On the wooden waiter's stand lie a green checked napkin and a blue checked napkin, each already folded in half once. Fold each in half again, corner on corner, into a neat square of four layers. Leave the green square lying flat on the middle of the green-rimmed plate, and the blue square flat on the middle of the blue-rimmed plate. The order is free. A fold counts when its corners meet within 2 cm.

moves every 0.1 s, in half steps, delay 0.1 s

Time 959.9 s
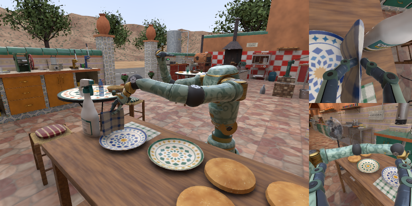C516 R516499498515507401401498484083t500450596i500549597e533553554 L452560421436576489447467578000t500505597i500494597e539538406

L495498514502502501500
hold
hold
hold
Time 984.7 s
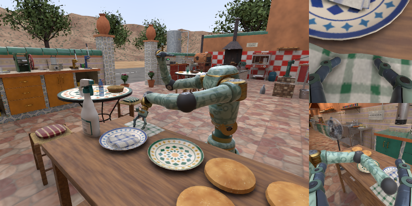C516 R516499499515507401401498484083t500450596i500549597e533553554 L478590443466583456420499560041t500522597i500470596e535547415

Lt500497499i500503500
L502496497t500493498i500511500
L504490498t500488497i500517498
L504486501t500492498i500512499
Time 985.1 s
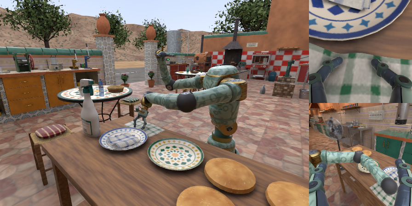C516 R516499499515507401401498484083t500450596i500549597e533553554 L478589442466583456420500560030t500517596i500475596e535547415

L508486503500502500500t500509501i500498500
L514490508503506500500i500493501
L520494510505508496500
L524498517i500497501
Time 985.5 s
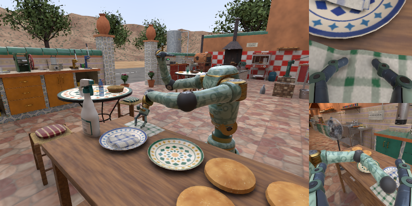C516 R516499499515507401401498484083t500450596i500549597e533553554 L480587444466584458422499562032t500521596i500479596e535546414

L525500523501502498500
L522502521
L517502514
L510500507
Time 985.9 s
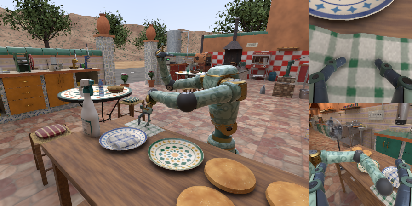C516 R516499499515507401401498484083t500450596i500549597e533553554 L484588448466585459423500563036t500523596i500477597e535546414

hold
hold
L496498492t500505500i500495500
L492498484499498502500
L491496479
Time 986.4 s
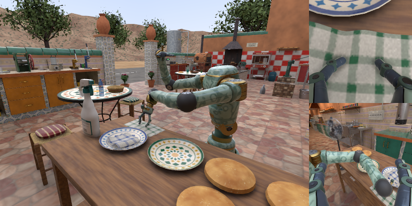C516 R516499499515507401401498484083t500450596i500549597e533553554 L484588448466585459423500563037t500524596i500476597e535547414

L491496479498498503500t500502500
L491496479496498502500
L491498479
L491504481499498502500
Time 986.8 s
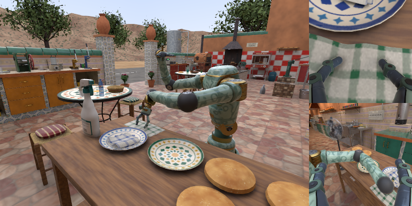C516 R516499498515507401401498484083t500450596i500549597e533553554 L482587444466583457422500562045t500528596i500472597e536546413

L492508487
L496508492
L500508497
L503506500
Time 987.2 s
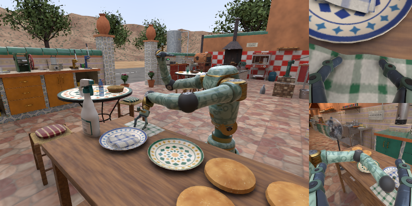C516 R516499498515507401401498484083t500450596i500549597e533553554 L480589441466583456421500561045t500528596i500472597e536547412

L503504500t500495500i500505500
hold
L503502500501500498500t500495500
Lt500495500i500505500
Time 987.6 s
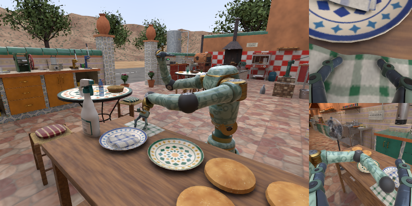C516 R516499499515507401401498484083t500450596i500549597e533553554 L480590441466583456421500561042t500525596i500473597e536547412

L500502500502500501500t500495500
Lt500495500
Lt500495500i500501500
Lt500495500
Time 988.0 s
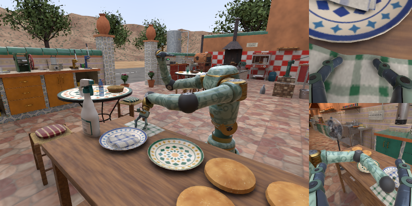C516 R516499499515507401401498484083t500450596i500549597e533553554 L480590441466583456421500561036t500520596i500473597e536547412

L503502500499500502500t500495500
Lt500495500i500501500
Lt500495500
Lt500494500
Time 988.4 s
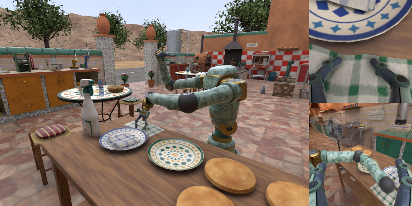C516 R516499499515507401401498484083t500450596i500549597e533553554 L480590441465583456421500561034t500517597i500472597e536547412

Lt500494499
Lt500493499
Lt500493499
hold
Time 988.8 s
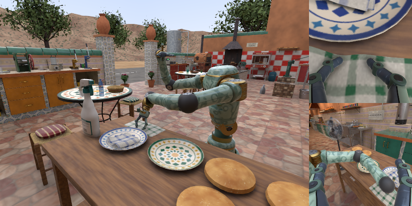C516 R516499499515507401401498484083t500450596i500549597e533553554 L480590441465583456421499561028t500512597i500473597e536547412

Lt500495500i500499500
L502502497501500498500t500495500
Lt500495500
Lt500494499
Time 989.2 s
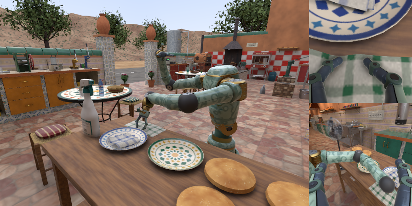C516 R516499499515507401401498484083t500450596i500549597e533553554 L480590441465583456421499561025t500508597i500472597e536547412

Lt500494499
Lt500494499
L504500498t500506500i500512500
L504494498t500515499i500514500
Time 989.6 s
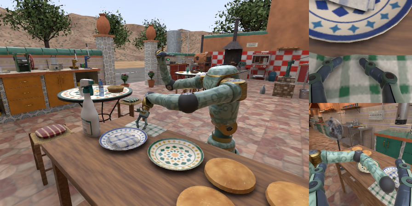C516 R516499499515507401401498484083t500450596i500549597e533553554 L480590441465583456421499561019t500503596i500472596e536547412

L504488498t500525498i500508500
L504486501t500516499i500501500
L508488506t500507500i500496500
L516492509502504497500t500499501i500496500
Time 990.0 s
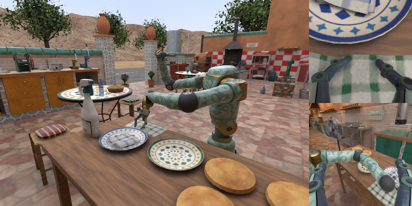C516 R516499498515507401401498484083t500450596i500549597e533553554 L480588441466583456421500561032t500524595i500481597e536546412

L522496511505506496500
L523498516
L524500522
L520502520
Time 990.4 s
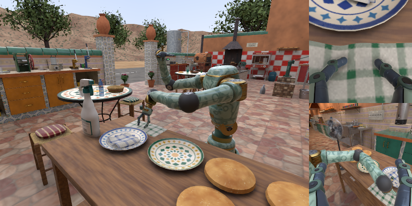C516 R516499498515507401401498484083t500450596i500549597e533553554 L484587444466585459423499563033t500523596i500478597e536546411

L515502513
hold
hold
L503498500t500501500i500498500
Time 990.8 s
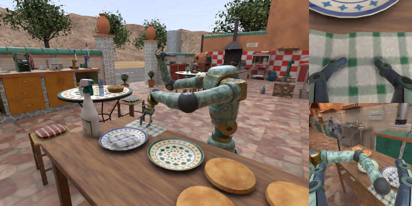C516 R516499499515507401401498484083t500450596i500549597e533553554 L486588447466585459423500563033t500523596i500478597e536547412

L502494497500498500500t500513500i500486500
L503492492499496502500t500523500i500475500
L503490490499496502500t500522500
L503490490497496500500
L503490490497496500500
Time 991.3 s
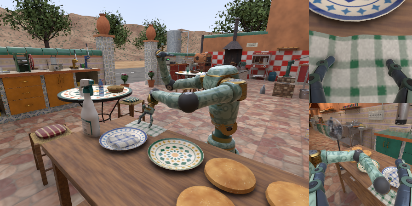C516 R516499499515507401401498484083t500450596i500549597e533553554 L486586446466584458421499562073t500542597i500458598e536546411

L501492491499496502500t500502500
L500494490
L498498489499498502500
L495502489
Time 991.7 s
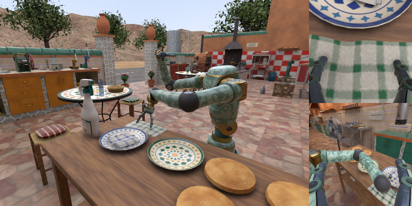C516 R516499499515507401401498484083t500450596i500549597e533553554 L486585444467583456420500560083t500548596i500453597e536545411

L497504490
L499506494
L501506498
L503506500
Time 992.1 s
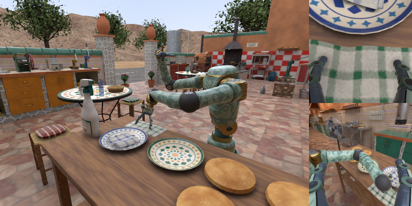C516 R516499498515507401401498484083t500450596i500549597e533553554 L485586442467583455419500559083t500548596i500453597e537546410

L503508500
L503508500
L502508501
L502508501
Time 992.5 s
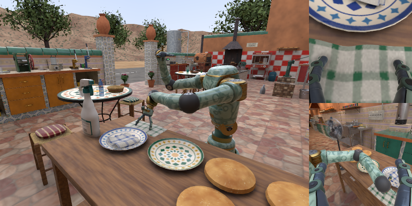C516 R516499498515507401401498484083t500450596i500549597e533553554 L485588442467583455420500559083t500548596i500453597e537547410

L501506498
L501504498
L503504500
hold
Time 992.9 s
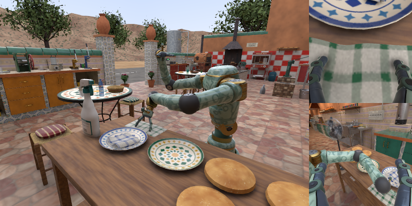C516 R516499498515507401401498484083t500450596i500549597e533553554 L485590442467583455420500559083t500548596i500453597e537548411

hold
hold
Lt500498500i500503500
Lt500495500i500506500
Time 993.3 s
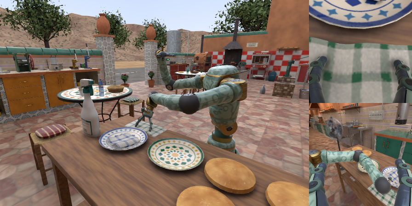C516 R516499499515507401401498484083t500450596i500549597e533553554 L485590442467583455419500559083t500548596i500453597e537548411

Lt500494500
Li500507500
Lt500495501i500507501
L502502497i500507501
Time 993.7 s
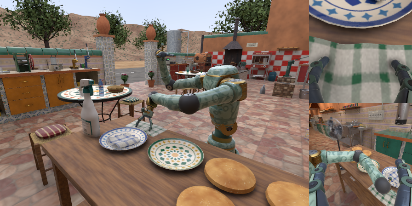C516 R516499499515507401401498484083t500450596i500549597e533553554 L485590442467583455420500559077t500544596i500456596e537548411

Lt500496500i500508501
Lt500496500
Lt500496500
Lt500496501i500507501
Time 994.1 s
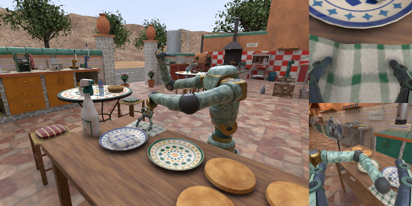C516 R516499499515507401401498484083t500450596i500549597e533553554 L485590442467583455420500559071t500542596i500460596e537548411

Lt500496501i500507501
Li500507501
Lt500496500i500507501
Lt500496500
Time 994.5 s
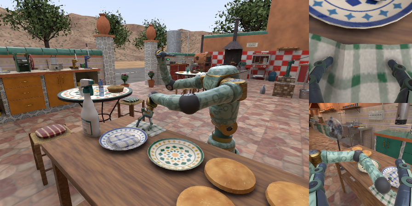C516 R516499499515507401401498484083t500450596i500549597e533553554 L485590442467583455420500559067t500540596i500462596e537548411

Lt500496500i500502501
Lt500497501i500509501
Lt500492501i500516500
Lt500488501i500522499
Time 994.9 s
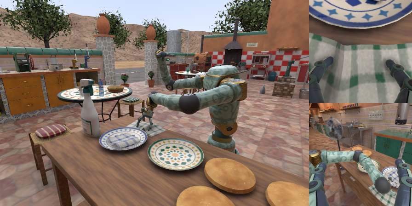C516 R516499499515507401401498484083t500450596i500549597e533553554 L485590442467583455419500559065t500538596i500462596e537548411

Lt500488500i500521499
Lt500488499i500517498
L504502498501500498500t500488499i500510498
L504496498t500493500i500501500
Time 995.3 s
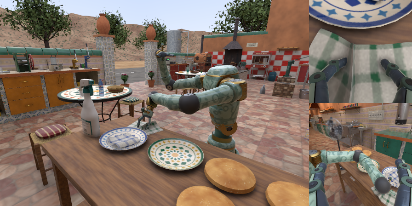C516 R516499499515507401401498484083t500450596i500549597e533553554 L485590442466583455420499559037t500530597i500482596e537548411

L504490498498500499500t500502500i500490502
L501486498t500510500i500482502
L503484500i500483501
L507480505
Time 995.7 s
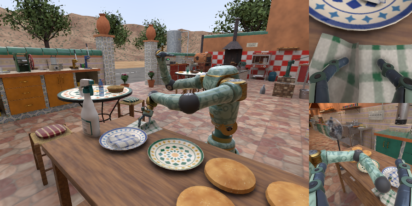C516 R516499498515507401401498484083t500450596i500549597e533553554 L485588442467583455420500559041t500529597i500477597e537547410

L511478508
L513478512
L513480512
L510488507
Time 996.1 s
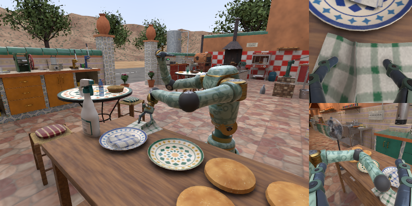C516 R516499498515507401401498484083t500450596i500549597e533553554 L487584444467583455420500559057t500534596i500467597e536545411

hold
hold
hold
L502498494499504502500t500486500i500512500
L503498490500508503500
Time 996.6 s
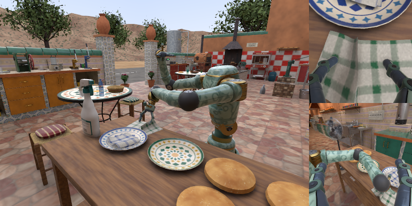C516 R516499498515507401401498484083t500450596i500549597e533553554 L488583445467583455420500559057t500534596i500466597e536545411

L500500486i500512500
L499502484500502500500i500511500
L499502484t500495500i500505500
L499502487t500495500i500505500
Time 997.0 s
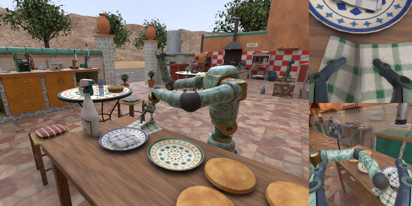C516 R516499498515507401401498484083t500450596i500549597e533553554 L487583442465583456422499562031t500521596i500479597e538544408

L500504490t500494499i500508498
L501506491t500485494i500522491
L500506493t500494499i500508498
L501506496t500503501i500495502
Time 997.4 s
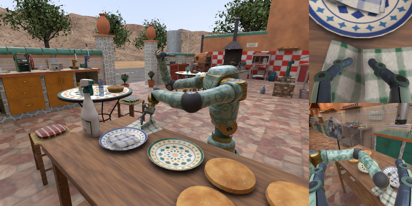C516 R516499498515507401401498484083t500450596i500549597e533553554 L487584440465583456422499562012t500513595i500489595e538545407

L501508498
L502510501
L502512501
L503512500
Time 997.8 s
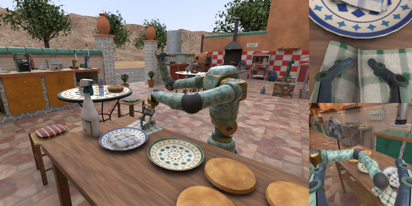C516 R516499498515507401401498484083t500450596i500549597e533553554 L486586439465583456422500562018t500515596i500486597e538546407

L503512500
L503510500
L501508498
L501506498
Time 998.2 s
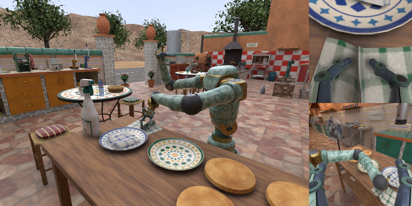C516 R516499498515507401401498484083t500450596i500549597e533553554 L486589440465583456422499562020t500515596i500485597e539547407

L503504500
hold
hold
L503498500
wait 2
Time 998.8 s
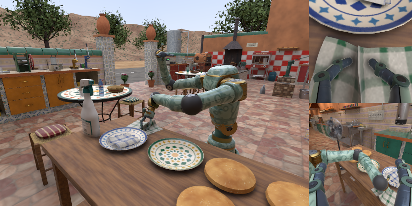C516 R516499498515507401401498484083t500450596i500549597e533553554 L486590439465583456422500562020t500515596i500485597e539548407

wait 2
L501502498t500512500i500486500
L501504498501500498500t500524500i500470499
L503504500t500527501i500459496
L503504500500500500500t500524499i500459493
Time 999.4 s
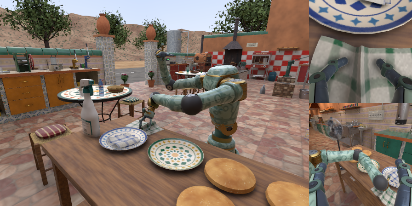C516 R516499499515507401401498484083t500450596i500549597e533553554 L486590440465583456422500562045t500531597i500475597e539548407

Lt500512499i500466489
Lt500507498i500488494
Li500508504
Li500515507
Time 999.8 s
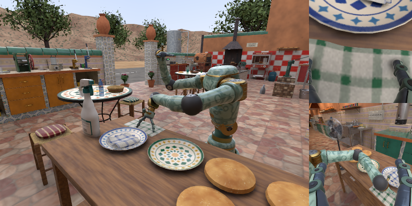C516 R516499498515507401401498484083t500450596i500549597e533553554 L486590439465583456422499562083t500547596i500439590e539548407

Li500513506
L503500500501500498500i500508503
Lt500498501i500508503
L503500500499500502500t500492503i500514505
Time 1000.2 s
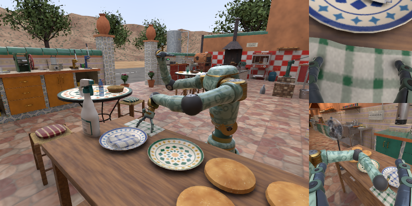C516 R516499498515507401401498484083t500450596i500549597e533553554 L487590439465583457422500562083t500549595i500449595e539548407

L502500501499500502500t500487503i500521505
L500502500t500486503i500523504
L501504498i500519503
Lt500495501i500512502
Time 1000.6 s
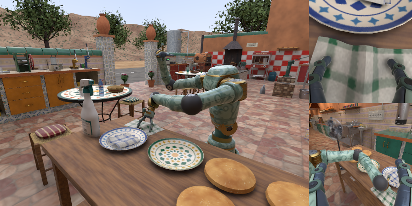C516 R516499499515507401401498484083t500450596i500549597e533553554 L486590440465583456422500562069t500539598i500459598e538548407

Lt500499500i500507501
L501506498503500500500t500500499i500504500
Lt500501499i500503500
L501506498500500500500
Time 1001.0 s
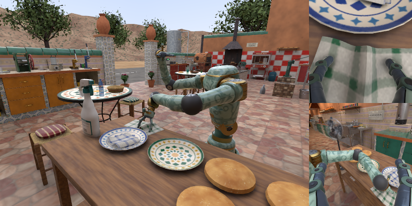C516 R516499499515507401401498484083t500450596i500549597e533553554 L486590440465583456422500562067t500538598i500460598e538548407

Lt500500499i500503500
hold
hold
L503504500
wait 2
L503494500502498501500
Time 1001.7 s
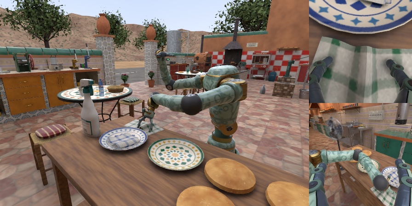C516 R516499498515507401401498484083t500450596i500549597e533553554 L486590439465583456422500562067t500538596i500460597e538548407

L503486500t500496500i500508501
L499476502500498503500t500483500i500527498
L494470505t500468494i500545486
L486472510t500501499i500499499
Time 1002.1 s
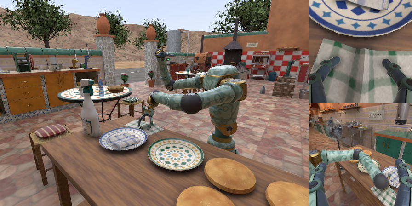C516 R516499498515507401401498484083t500450596i500549597e533553554 L486586440465583456421499561042t500529597i500475597e538546407

L482478512t500510500i500489501
L480484515i500475505
L478490516i500487501
L482496512i500493500
